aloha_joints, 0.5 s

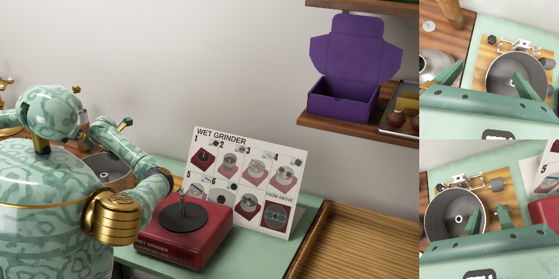R joints 79 -16 -72 73 67 -116 -73, 543 163 189, 57 7 -82, 13 -99 0, 36. L joints 78 80 -72 119 -144 77 31, 526 403 189, 57 7 -82, 13 -99 0, 110. Torso joints 273. Base. Camera -576 -970 1133, 71 50 -49, 57 -82 -2
[1.366, 1.391, -1.253, 2.074, -2.511, 1.348, 0.534, 1.00, 1.380, -0.285, -1.250, 1.272, 1.172, -2.017, -1.280, 0.33, 0.273, 0.000, 0.000, 0.000]

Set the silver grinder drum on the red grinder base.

[1.311, 1.409, -1.153, 2.103, -2.510, 1.381, 0.514, 1.00, 1.399, -0.288, -1.242, 1.305, 1.192, -2.072, -1.244, 0.33, 0.254, 0.000, 0.000, 0.000]
